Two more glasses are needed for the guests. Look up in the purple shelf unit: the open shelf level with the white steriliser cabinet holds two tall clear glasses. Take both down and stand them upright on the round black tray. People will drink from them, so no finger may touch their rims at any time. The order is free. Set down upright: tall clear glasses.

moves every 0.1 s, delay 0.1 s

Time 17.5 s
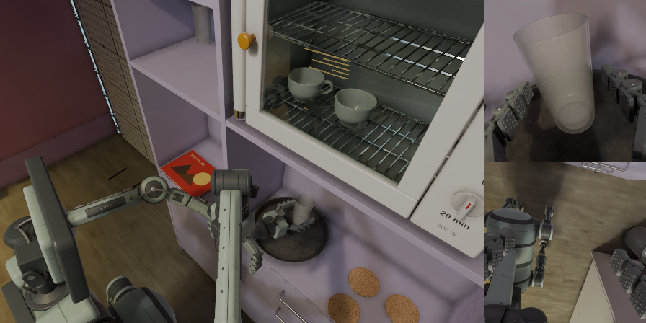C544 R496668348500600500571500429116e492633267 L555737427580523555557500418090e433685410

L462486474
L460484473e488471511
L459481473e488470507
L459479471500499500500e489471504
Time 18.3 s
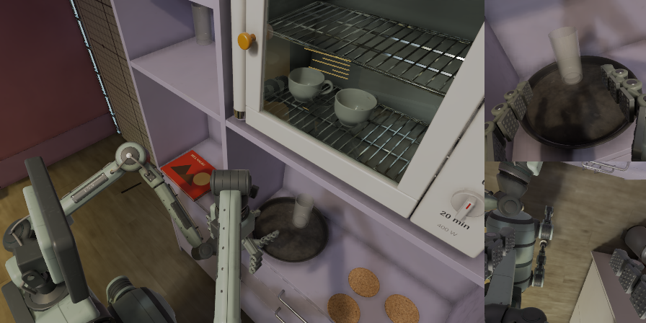C544 R496668348500600500571500429116e492633267 L519720403580523555557499418090e422659419

L460466487e481472503
L462463493500498501500e476470505
L463460498500497501500e472470507
L465458503500497500500e468472508
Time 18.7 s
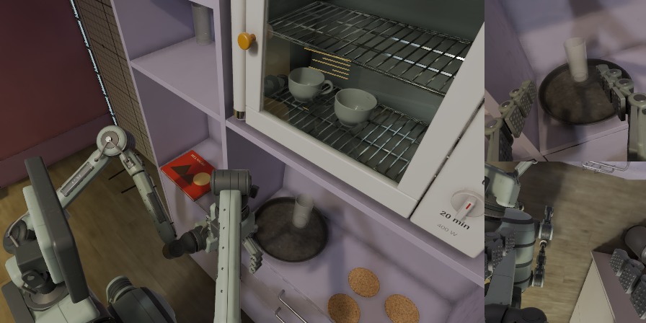C544 R496668348500600500571500429116e492633267 L501705398579524557559500419080e412646421

L467457508500497500500e463473509
L469456512500497501500e459475510
L471454514500497500500e456478510
L473454516500497500500e454482510
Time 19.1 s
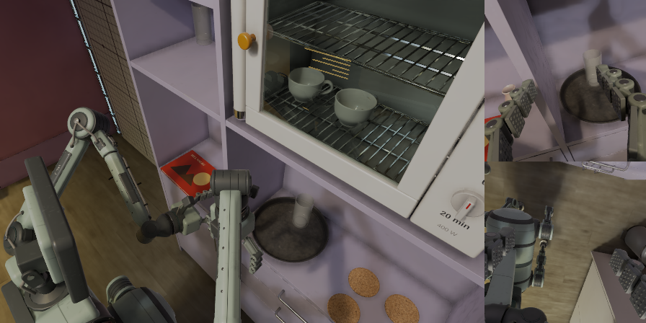C544 R496668348500600500571500429116e492633267 L486685402577524560562500421080e396634425

L475455519500497501500e453485510
L476455521500497501500e453489509
L476455521500497500500e454493507
L477455522500496500500e457495505
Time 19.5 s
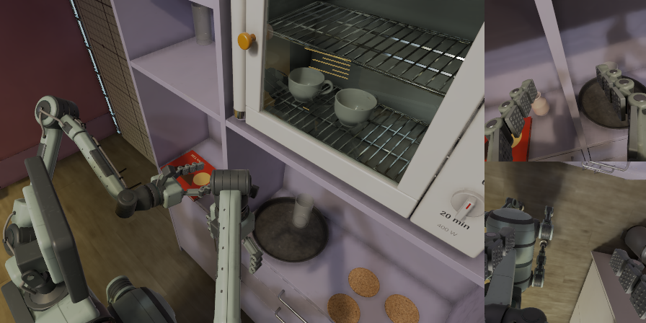C544 R496668348500600500571500429116e492633267 L475665410574525563565500424080e375627430

L477455523500496500500e460497504
L477456523500496499500e463500503
L477456523501496499500e466501502
L478456524501496499500e470502500
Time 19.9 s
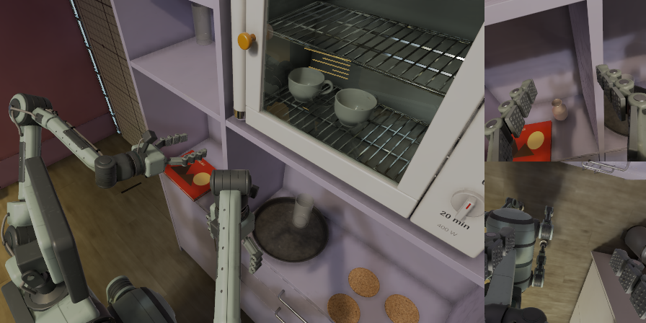C544 R496668348500600500571500429116e492633267 L464645420571525566569500427080e356626432

L478456525501495499500e474501499
L478456526501495499500e478501499
L479456526502494499500e482501498
L479457527503494498500e486502498
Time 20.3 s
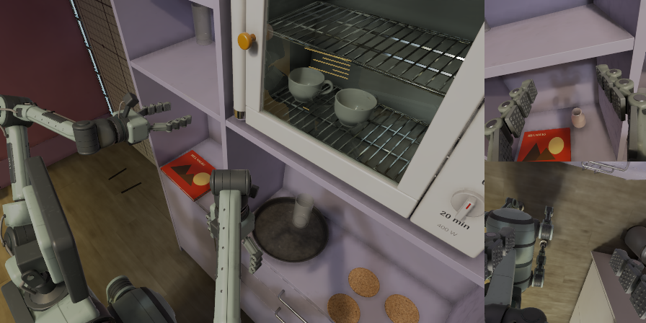C544 R496668348500600500571500429116e492632267 L455625432566523571573500432080e344627432

L479458528503493497500e493506504
L480460532503493497500e497505505
L484464537503493498500
L490471543503493498500
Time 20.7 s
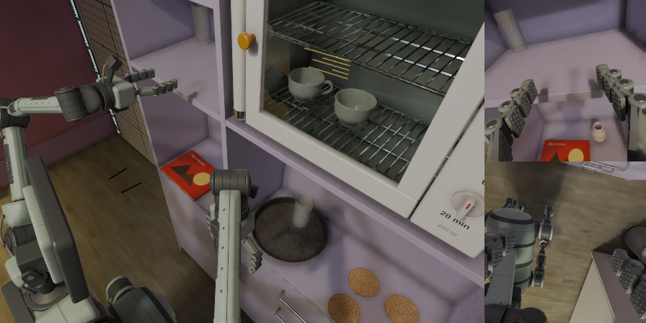C544 R496668348500600500571500429116e492633267 L446607445559518578580500440080e340629433

L495479549503495498500
L501488553503496498500
L504493555502497498500
L507497554e504509508
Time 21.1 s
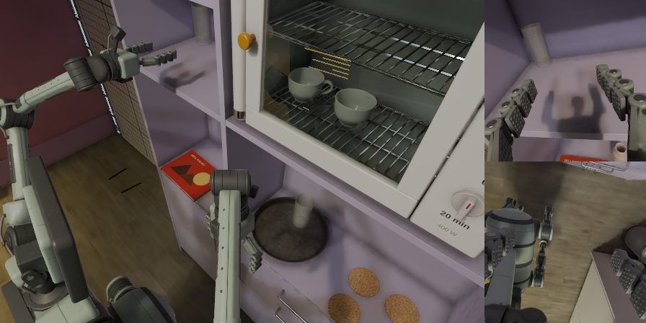C544 R496668348500600500571500429116e492633266 L444598467554515583584500446080e340632435

L509501554502499499500
L510503553
L512506554
L513507553501500499500
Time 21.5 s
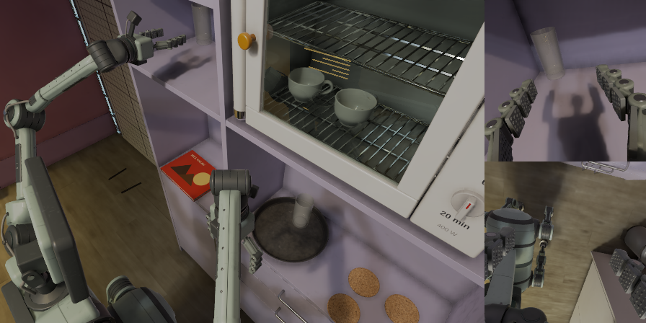C544 R496668348500600500571500429116e492633267 L448598492553513584585500447080e343636439

L514508551e516507507
L515509550e518506506
L514510549e521508506
L513510542e521508505
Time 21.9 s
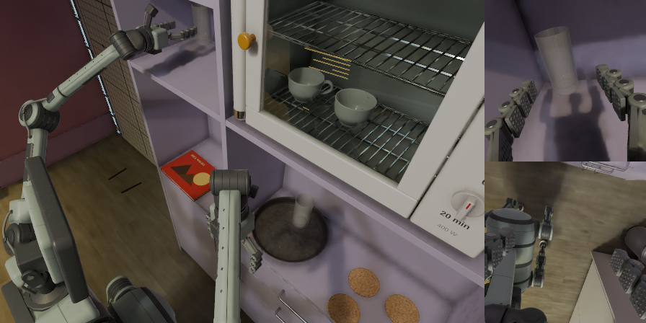C544 R496668348500600500571500429116e492633267 L453602515552513584585500447080e351639443

L511508533501501499500e518506504
L507504517
hold
L502500499
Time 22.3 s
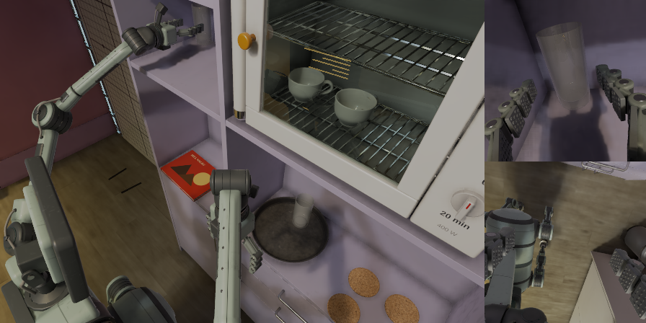C544 R496668348500600500571500429116e492633267 L457605527553512584584500446080e359642444

hold
L502502502
L509504511498501501500
L517507521497502502500
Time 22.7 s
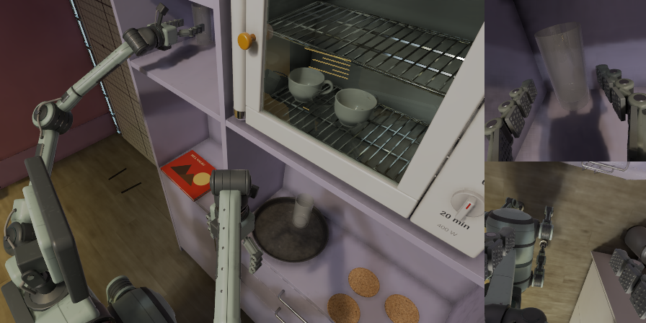C544 R496668348500600500571500429116e492633267 L457605528553512584584500446080e359642444

L519508524498501502500
L516507523
L512504518
L508503513
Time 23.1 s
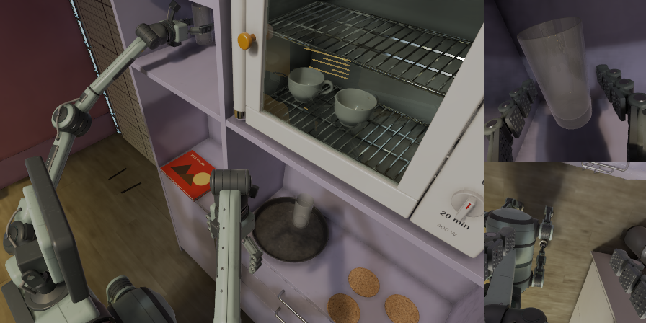C544 R496668348500600500571500429116e492633267 L465608538554516582584500445080e373643443

L504501507
hold
hold
L501500500500500500460
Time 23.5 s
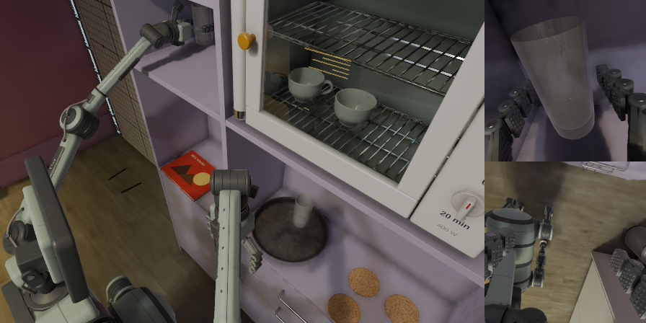C544 R496668348500600500571500429116e492633267 L466609541554516583584500445080e380644441

L501500500500500500460
L500500499500500500460
L499500500
L500500500500500500460
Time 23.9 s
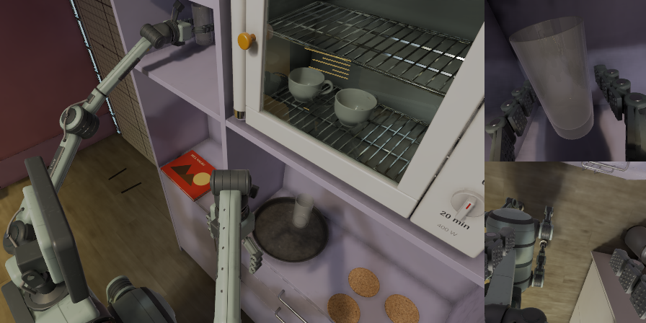C544 R496668348500600500571500429116e492633267 L466609541554516583584500445070e380643441

L501500500500500500460
L501500500500500500490
L501500500500500500490
L501499499500500500490
L499491496
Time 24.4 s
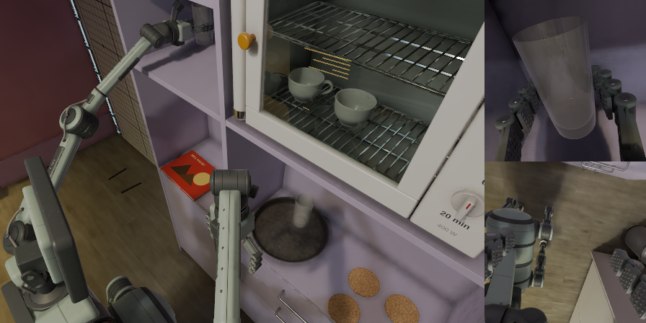C544 R496668348500600500571500429116e492633267 L466608541554516583584500445062e380643441

L497483494
L497485495
L498494498
hold
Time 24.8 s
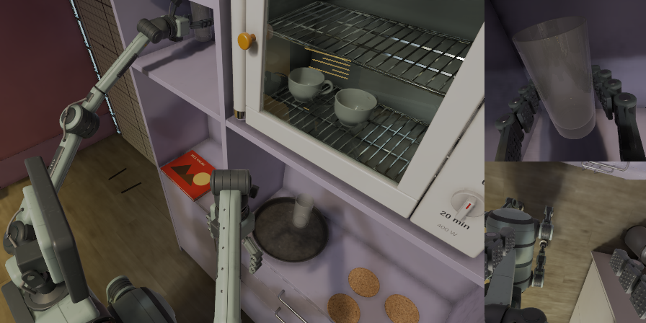C544 R496668348500600500571500429116e492633267 L466604539554516583584500445062e381641439

hold
hold
hold
hold
L495496484500501500500
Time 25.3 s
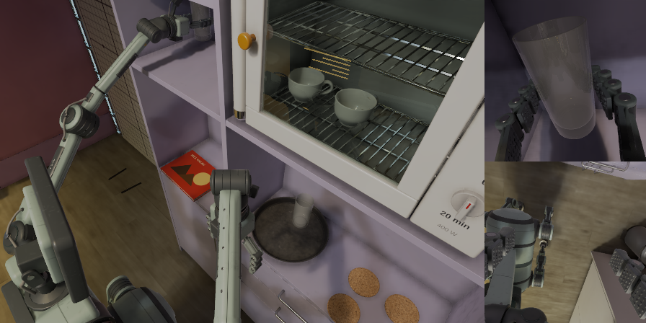C544 R496668348500600500571500429116e492633267 L465604539554516583584500445062e381641439

L490493467
L486492460500501500500
L487493458
L488495457499502500500
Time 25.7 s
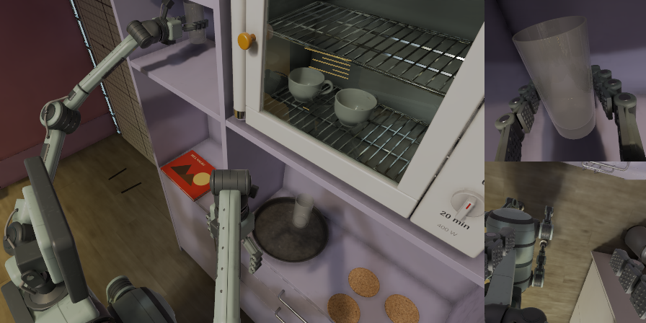C544 R496668348500600500571500429116e492633267 L461601525555515582583500444062e367640442

L487494454
L486493451500502500500e472492495
L487494449
L487496448499501501500
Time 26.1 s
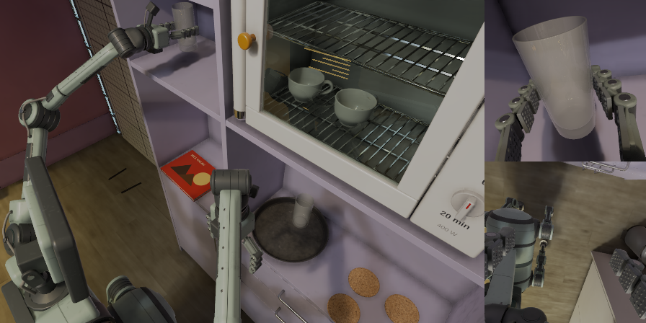C544 R496668348500600500571500429116e492633267 L455599504557514581582500442062e352637441

L488496447499502501500
L488497446
L489498446499502500500e486491491
L491501445e488490490
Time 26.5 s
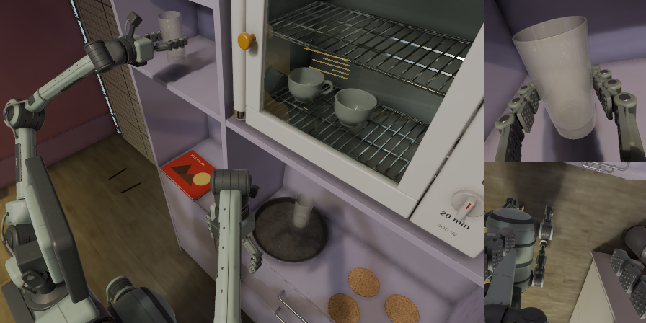C544 R496668348500600500571500429116e492633267 L450598480559515580580500441062e343635439

L492503445499502500500e492491490
L495507445e495491490
L499510446500502501500e498490491
L504517448500503501500e502490492
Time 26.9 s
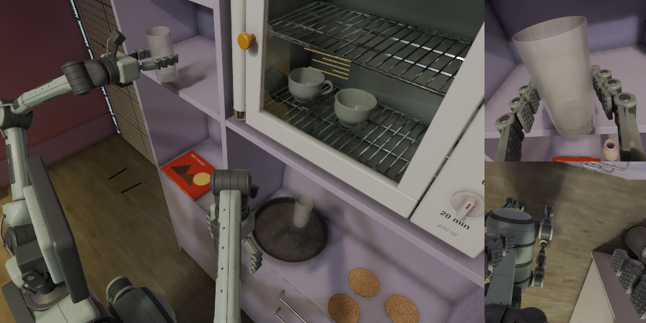C544 R496668348500600500571500429116e492633267 L447600456561515578579500438062e339631435

L509524453499503500500e506492493
L516532460499503500500e512493496
L521538466500503501500e517494498
L523542470500503501500e520495499
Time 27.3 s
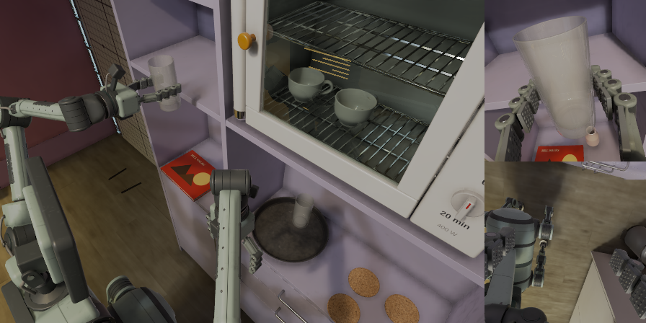C544 R496668348500600500571500429116e492633267 L452612436565515575576500435062e341628432

L523543473499503500500e522496499
L522543474499503500500e525497499
L522544475500503501500e528497498
L522545477500503501500e531498497
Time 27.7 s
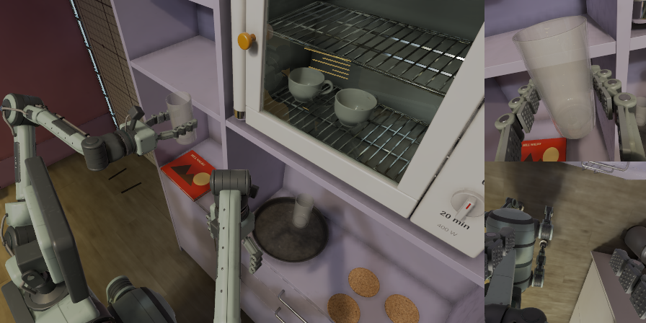C544 R496668348500600500571500429116e492633267 L462632424568515572573500432062e351626431

L522545478e534499497
L522545478499502500500e537501496
L522546479500503500500e539503495
L522546480500503500500e541505494
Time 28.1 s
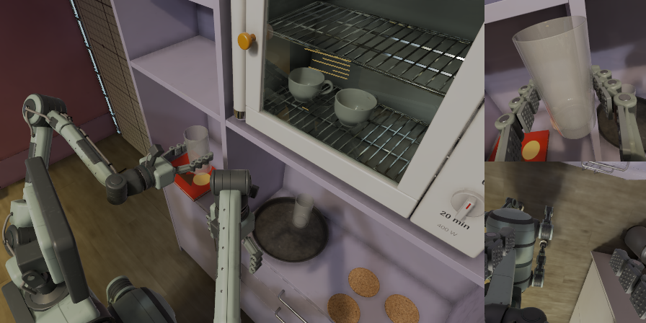C544 R496668348500600500571500429116e492633267 L472652414570515570571500429062e367625430

L522546480500503500500e543508493
L522547481500503501500e544511492
L522547482e544514490
L524546485499502500500e543518490
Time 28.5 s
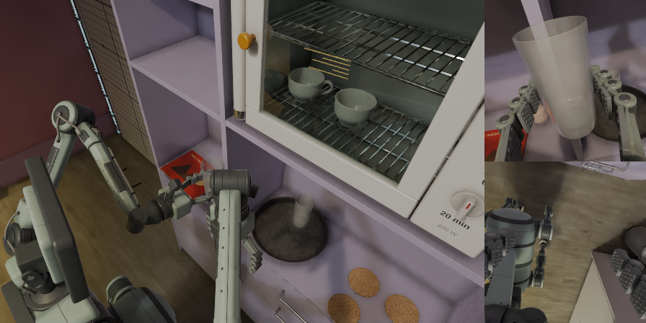C544 R496668348500600500571500429116e492633267 L482673405573515567568500426062e387629426

L526546487500503500500e541522490
L528545491e539524490
L531544494500502500500e536527490
L534543497e532528491
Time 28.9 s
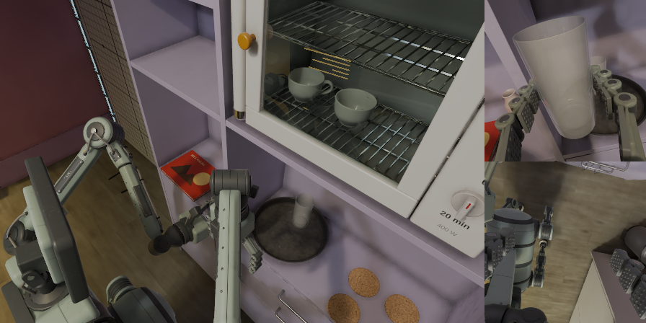C544 R496668348500600500571500429116e492633267 L495694400574515565566500425062e406639421

L534541502499501501500e528529492
L536539506e524530494
L539537510e522531494
L540534513e519530494
